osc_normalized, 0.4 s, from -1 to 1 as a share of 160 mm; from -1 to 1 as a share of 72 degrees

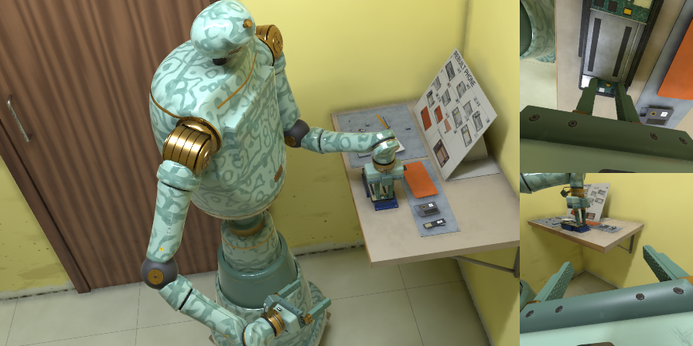R 323 -270 912, 46 88 -7, 87 -43 24, 110. L 407 189 864, 0 0 -100, 90 44 0, 29. Base. Camera 741 -1170 2285, -36 64 -68, 92 37 -14

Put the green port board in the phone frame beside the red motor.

[0.000, 0.000, 0.000, 0.000, 0.000, 0.000, -1.00, 0.002, 0.000, 0.002, 0.004, 0.000, 0.000, 0.20, 0.000, 0.000, 0.000]
